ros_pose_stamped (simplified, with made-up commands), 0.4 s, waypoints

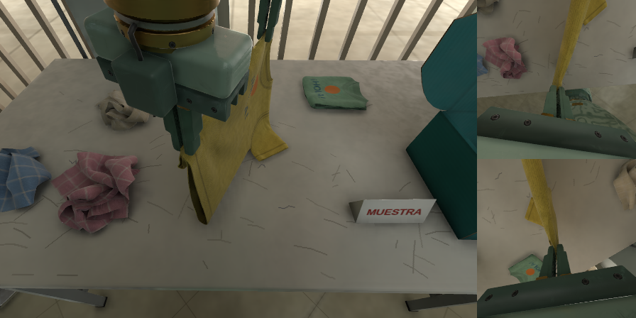R 659 -51 226, 4 8 -100, 37 92 9, 4. L 383 59 227, 3 9 -100, -38 -92 -9, 4. Base. Head 0 52. Camera 212 0 412, 62 0 -79, 0 -100 0
right_pose: {position: {x: 0.6594, y: -0.0513, z: 0.2262}, orientation: {x: 0.189, y: 0.981, z: 0.044, w: 0.012}}
right_gripper: {position: 0.0044}
left_pose: {position: {x: 0.3833, y: 0.0586, z: 0.2265}, orientation: {x: -0.980, y: 0.193, z: -0.008, w: 0.046}}
left_gripper: {position: 0.0036}
base: {forward: 0.0000, left: 0.0000, turn_left: 0.000}
head: {pan: 0.000, tilt: 0.907}

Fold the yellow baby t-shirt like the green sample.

right_pose: {position: {x: 0.6616, y: -0.0727, z: 0.2564}, orientation: {x: 0.283, y: 0.955, z: 0.079, w: 0.035}}
right_gripper: {position: 0.0060}
left_pose: {position: {x: 0.4125, y: 0.0878, z: 0.2561}, orientation: {x: -0.953, y: 0.288, z: -0.032, w: 0.085}}
left_gripper: {position: 0.0000}
base: {forward: 0.0000, left: 0.0001, turn_left: 0.000}
